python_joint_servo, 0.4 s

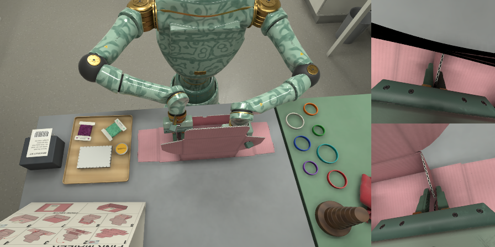R joints 108 33 -114 116 77 -80 115, 533 -124 27, 50 2 -87, 3 -100 -1, 18. L joints 91 26 -88 94 102 -103 102, 549 96 16, 19 2 -98, 2 -100 -1, 3. Torso joints 258. Base. Camera 883 -135 911, -44 4 -89, 7 100 2
right.servo_j([1.890, 0.581, -1.985, 2.024, 1.349, -1.389, 2.008])
right.gripper.move(0.018)
left.servo_j([1.584, 0.445, -1.535, 1.643, 1.785, -1.798, 1.785])
left.gripper.move(0.003)
torso.move(0.258)
base.move(0.000, 0.000, 0.000)

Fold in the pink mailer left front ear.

right.servo_j([1.888, 0.580, -1.989, 2.026, 1.341, -1.394, 2.020])
right.gripper.move(0.000)
left.servo_j([1.586, 0.421, -1.561, 1.626, 1.780, -1.821, 1.800])
left.gripper.move(0.000)
